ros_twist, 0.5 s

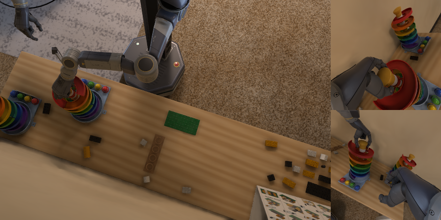R 430 -335 1090, 2 27 -96, 97 23 8, 23, tips 15 21 124, 15 73 125, 6 44 74, -10 40 66, -22 39 60. L 593 -72 1059, 0 0 -100, -96 28 0, 48, tips 15 -15 124, 24 -78 125, 6 -78 125, -10 -40 65, -21 -39 59. Base. Camera 674 508 2250, -19 -11 -98, -49 87 0

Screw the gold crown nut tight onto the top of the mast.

right_twist: {linear: {x: 0.000, y: -0.001, z: 0.000}, angular: {x: 0.00, y: 0.00, z: 0.00}}
right_gripper: {position: 0.022}
right_thumb: {thumb_x: 0.000, thumb_y: 0.000, thumb_z: 0.000}
right_index: {index_x: 0.000, index_y: 0.000, index_z: 0.000}
right_middle: {middle_x: 0.000, middle_y: 0.000, middle_z: 0.000}
right_ring: {ring_x: 0.000, ring_y: 0.000, ring_z: 0.000}
right_little: {little_x: 0.000, little_y: 0.000, little_z: 0.000}
left_twist: {linear: {x: 0.000, y: -0.001, z: 0.001}, angular: {x: 0.00, y: -0.01, z: 1.81}}
left_gripper: {position: 0.048}
left_thumb: {thumb_x: 0.000, thumb_y: 0.000, thumb_z: 0.000}
left_index: {index_x: 0.000, index_y: 0.000, index_z: 0.000}
left_middle: {middle_x: 0.000, middle_y: 0.000, middle_z: 0.000}
left_ring: {ring_x: 0.000, ring_y: 0.000, ring_z: 0.000}
left_little: {little_x: 0.000, little_y: 0.000, little_z: 0.000}
cmd_vel: {linear: {x: 0.000, y: 0.000}, angular: {z: 0.000}}
